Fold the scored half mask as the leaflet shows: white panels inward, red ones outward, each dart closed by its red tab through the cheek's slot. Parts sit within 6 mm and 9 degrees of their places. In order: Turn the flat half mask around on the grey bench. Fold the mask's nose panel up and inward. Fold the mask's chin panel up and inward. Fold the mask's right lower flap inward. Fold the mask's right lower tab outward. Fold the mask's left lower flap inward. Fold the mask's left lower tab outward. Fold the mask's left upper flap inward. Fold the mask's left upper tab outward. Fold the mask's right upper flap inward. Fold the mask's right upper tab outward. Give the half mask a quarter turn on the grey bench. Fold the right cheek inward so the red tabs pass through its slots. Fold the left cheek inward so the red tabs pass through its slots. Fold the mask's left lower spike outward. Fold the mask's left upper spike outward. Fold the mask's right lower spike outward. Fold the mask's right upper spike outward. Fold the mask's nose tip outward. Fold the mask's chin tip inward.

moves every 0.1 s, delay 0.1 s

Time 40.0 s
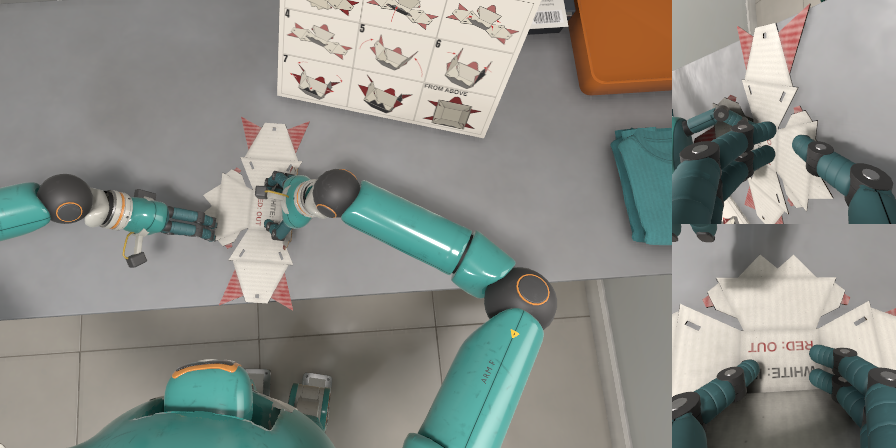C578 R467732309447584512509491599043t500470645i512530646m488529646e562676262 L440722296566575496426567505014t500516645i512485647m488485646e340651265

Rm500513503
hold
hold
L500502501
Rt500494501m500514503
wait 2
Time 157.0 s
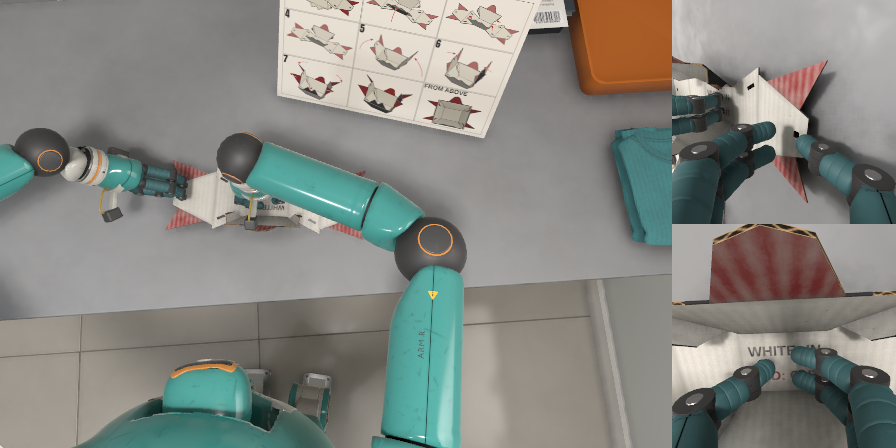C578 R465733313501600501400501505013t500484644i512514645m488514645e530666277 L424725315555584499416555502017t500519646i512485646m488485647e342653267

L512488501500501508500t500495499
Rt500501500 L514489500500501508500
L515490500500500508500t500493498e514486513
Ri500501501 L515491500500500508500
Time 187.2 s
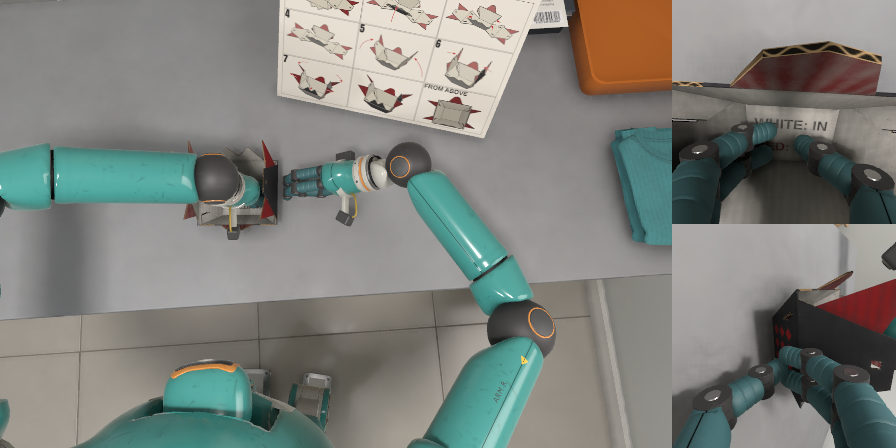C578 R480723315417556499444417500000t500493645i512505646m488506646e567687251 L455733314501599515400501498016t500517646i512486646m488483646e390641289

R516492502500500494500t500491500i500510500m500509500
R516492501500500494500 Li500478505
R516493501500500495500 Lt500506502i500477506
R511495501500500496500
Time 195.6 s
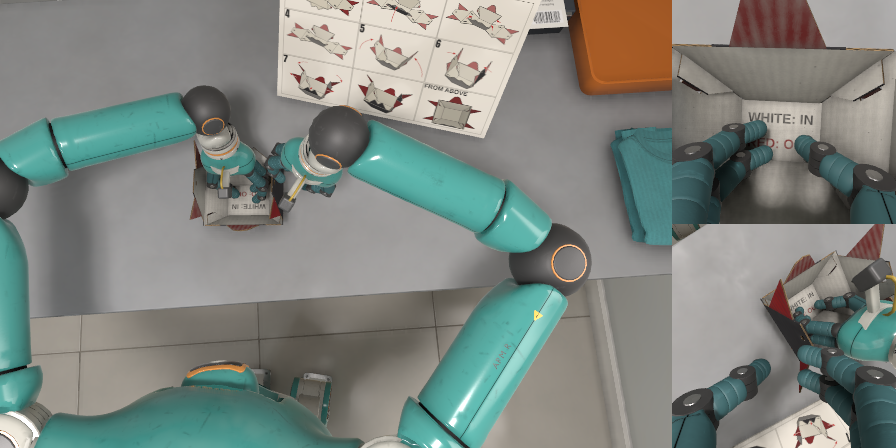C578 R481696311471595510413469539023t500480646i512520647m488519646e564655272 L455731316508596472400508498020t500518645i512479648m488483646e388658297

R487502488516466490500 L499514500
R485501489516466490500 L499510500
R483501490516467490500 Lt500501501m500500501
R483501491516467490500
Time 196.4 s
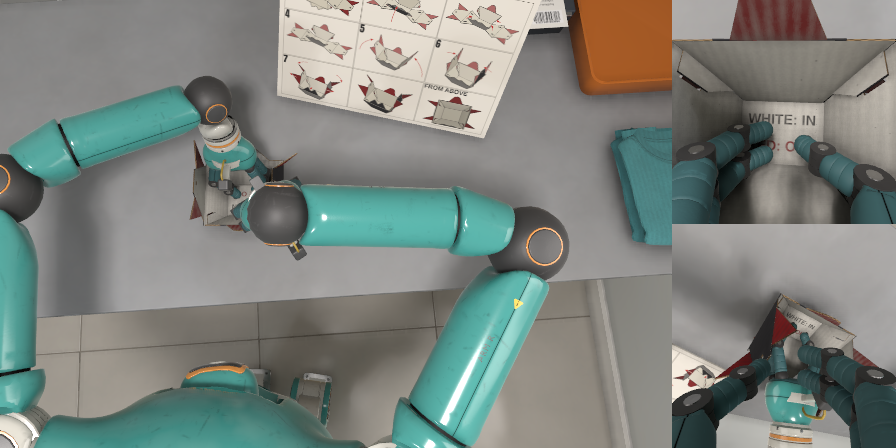C578 R470696302479592532417501444023t500480646i512520647m488519646e556651277 L455733317509594466400509499018t500518645i512482647m488483646e390661297

L499510500t500501501m500499502
R501500501 L499509500
R506501501500500501500 L499503500
R510501500501500502500 L500497500t500501501m500498502
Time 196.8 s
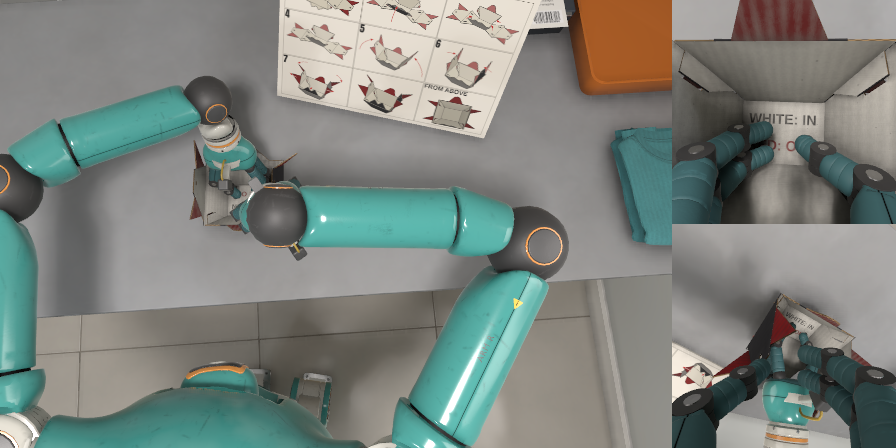C578 R470696302479592532418502443023t500480646i512520647m488519646e556651277 L455733317509594466400509499018t500518645i512482647m488484646e390661297

R508501500 L504496499
R503500499 L508497499500499501500t500499500m500499500
L506502499
L502507500t500499499m500501499
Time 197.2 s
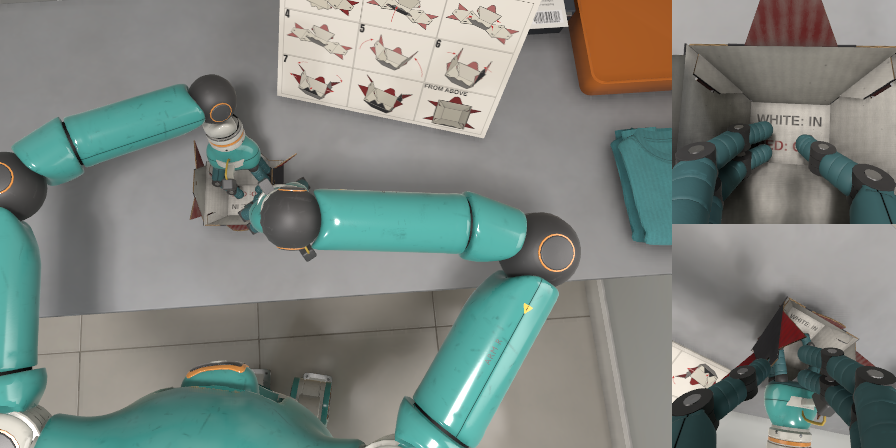C578 R473696302478592533418501443023t500480646i512520647m488519646e560652275 L458731316508594466400508498019t500519646i512482647m488482648e391660297

L499510501
L499511501e502502500
hold
L498510501500500501500
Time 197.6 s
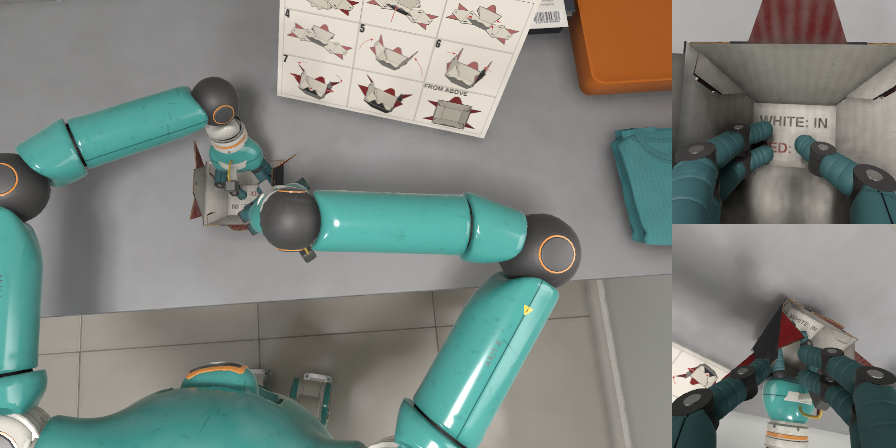C578 R472696302478592533418501443023t500480646i512520647m488519646e560652275 L458733316509594466400509498018t500518645i512482647m488484646e392661297

Lm500499501
Lt500500501
hold
hold
Lt500501501
R500500502 Lm500499502
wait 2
R499506504499499500500 Lt500502501
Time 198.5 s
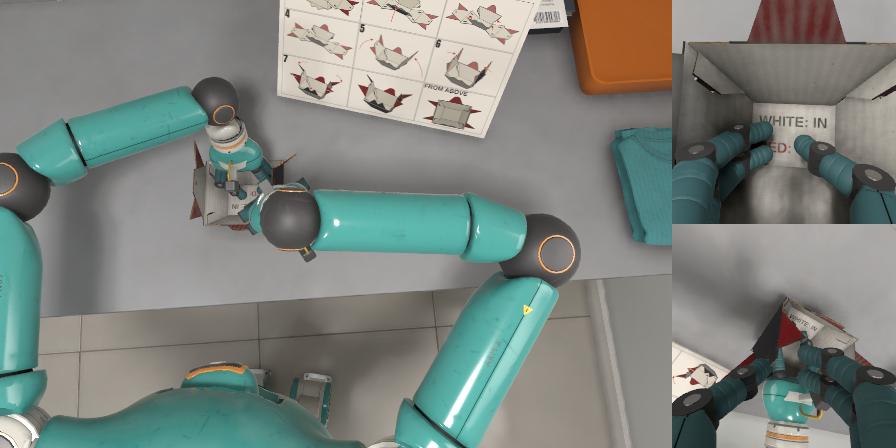C578 R472696302478592533418501443023t500480646i512520647m488519646e560652275 L458733316509594466400509498018t500517645i512482647m488483646e392660297

R497511506499498500500
R497514507500498500500
R497515506
R497515506500499501500 Lm500498502
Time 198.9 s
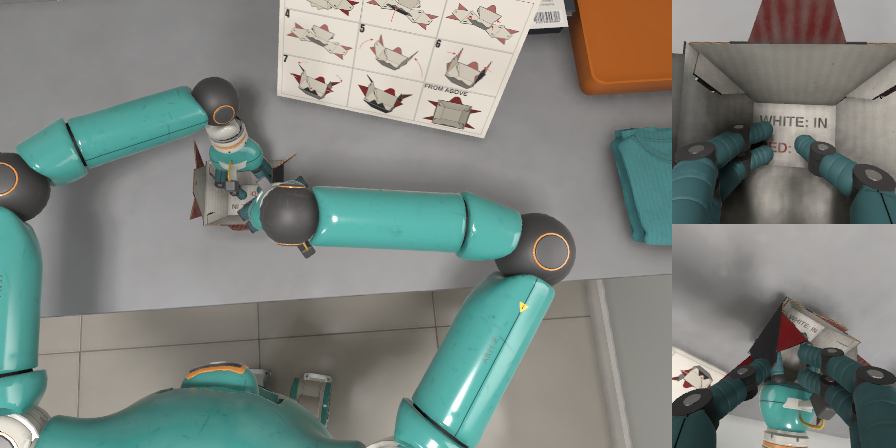C578 R471700304477592532419501441023t500480646i512520647m488519646e559654276 L458733316509594466400509498018t500518645i512482647m488484646e392660297

R497514507500496502500
R500509505499484504500
R505503504498471507500
R509501503496465509500
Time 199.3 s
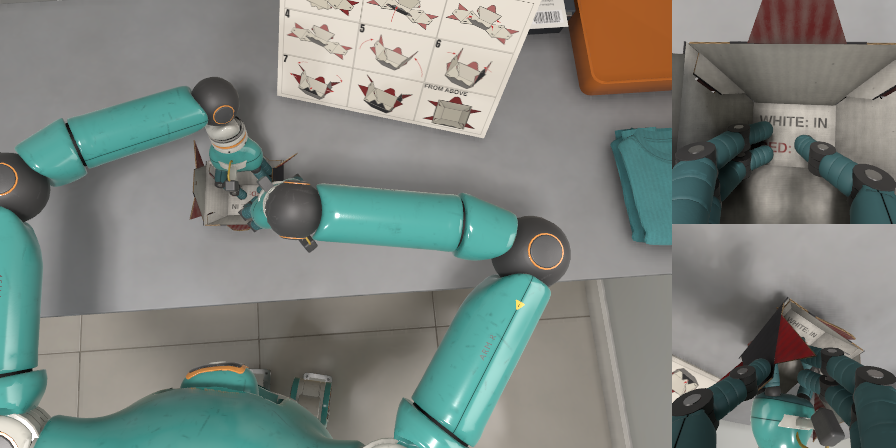C578 R470705306471591529426498432023t500480646i512520647m488519646e561659275 L458733316509594466400509498018t500518645i512482647m488484646e392660297

R512500503495465510500 Lt500502501
R512500504497464508500 Lm500497503
R510501504501463506500t500500499
R508502505506463503500
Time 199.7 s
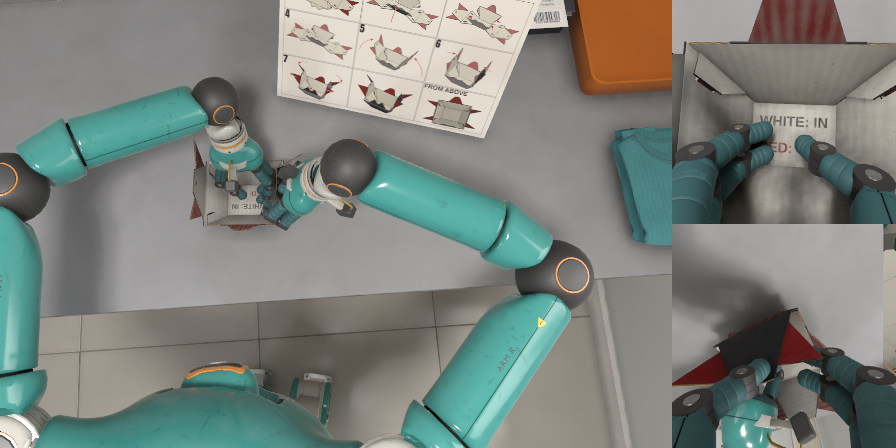C578 R475705306451587504471487405023t500479646i512521647m488519646e569665269 L458733316509594466400509498018t500518645i512482647m488484646e392660297

R507502507510465502500
R505503509514472503500i500498500e499505501 Lm500496503
R504505511517481505500e506504495
R503505513517494507500 Lm500495502
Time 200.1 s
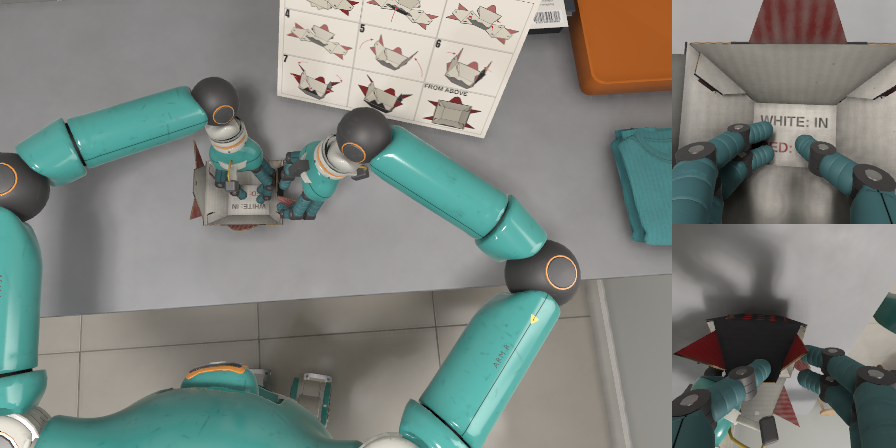C578 R478706308449585491520501402023t500480645i512521647m488519646e568669270 L458733316509594466400509498018t500518646i512482647m488484647e392660297

R501504512514504509500i500497499
R500503508508505506500 Lm500494502
R500501503502501501500
R499499497494496496500
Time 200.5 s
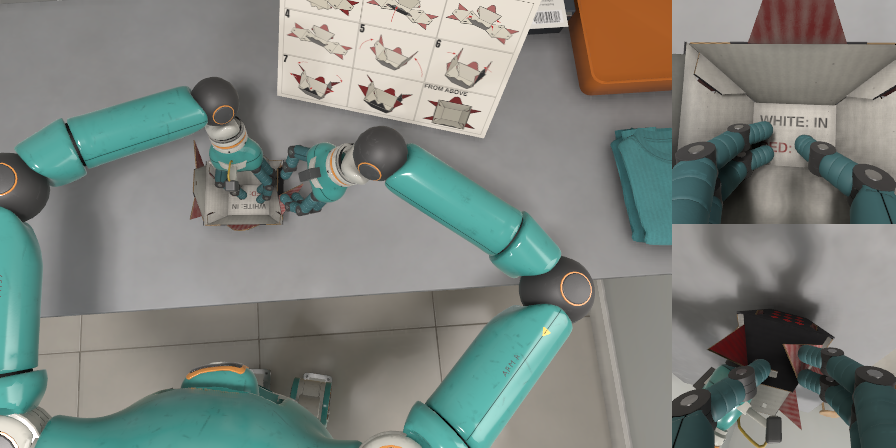C578 R478707312440580506521523405023t500480645i512520647m488519646e573672265 L458733316509594466400509498018t500518646i512482647m488484646e392660297

R499498492487495492500
R499496490482507492500
R499494490481520494500 Lm500494503
R502490493485522497500i500501500
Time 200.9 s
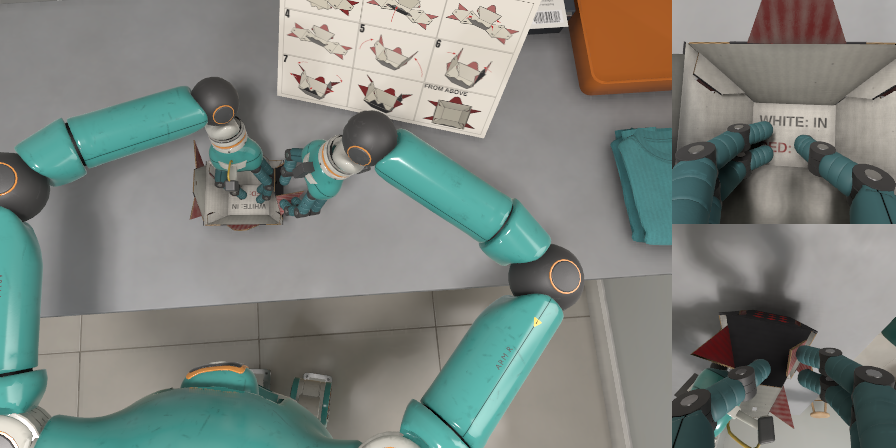C578 R478705308448585492517501401022t500480645i512518646m488519646e568668269 L458733316509594466400509498018t500518645i512482647m488483646e392660297

R507486497490519499500
R512482501495513500500
R513481502498506501500e509486492
R508487501e506490495 Lt500503501
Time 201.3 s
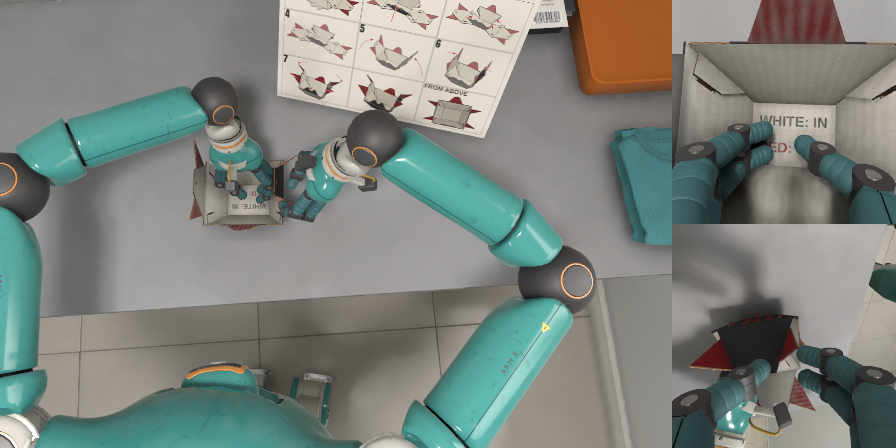C578 R481700307448585494493489401023t500480645i512519646m488519646e571665267 L458733316509594466400509498018t500518645i512482647m488483646e392660297

R503496501500501500500
hold
R500500502 Lm500493503
R499501502498502500500
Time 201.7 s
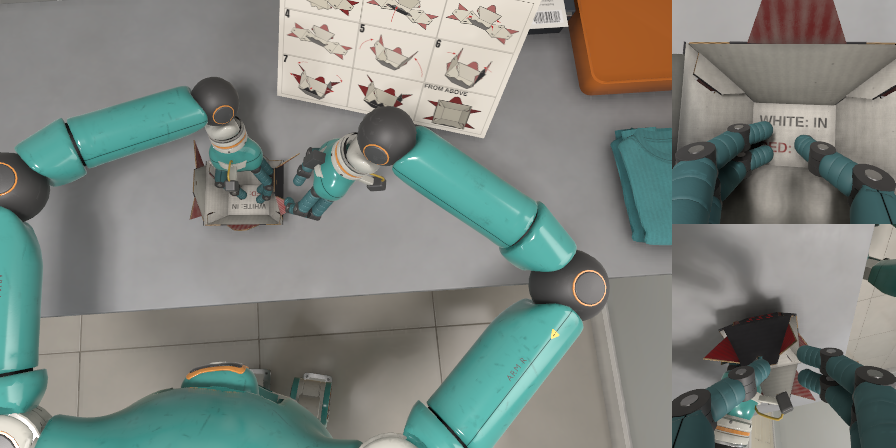C578 R483696307447585495491488401023t500480645i512519646m488519646e573662266 L458733316509594466400509498018t500518645i512482647m488484646e392660297

R496502505492513499500
R493503507486526498500
R492504508482532498500
R492504508482533499500
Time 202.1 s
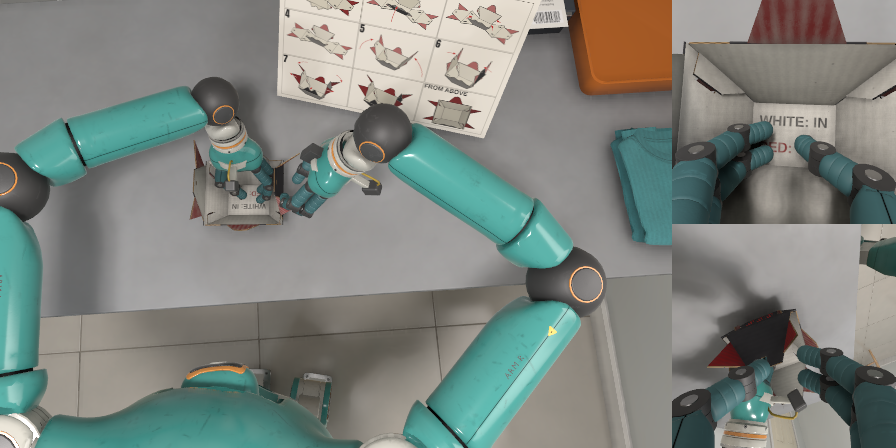C578 R481697308447585496472478407023t500480645i512519646m488519646e571662267 L458733316509594466400509498018t500518645i512482647m488484646e392660297

R492504509482534498500e495493504
R491504508482534498500e493491505 Lm500492503
R492503508482533498500e493493505
R492504508482533499500e494495505
